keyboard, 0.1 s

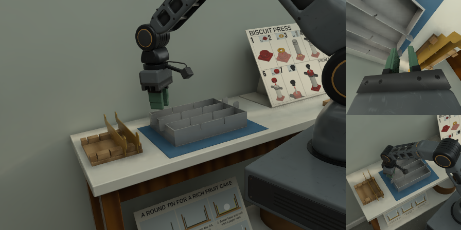R -59 264 840, 0 100 0, -39 0 -92, 23. Base. Camera 374, -3 34 94, 100 8 0

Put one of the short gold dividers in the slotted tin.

> a9 s3 e4
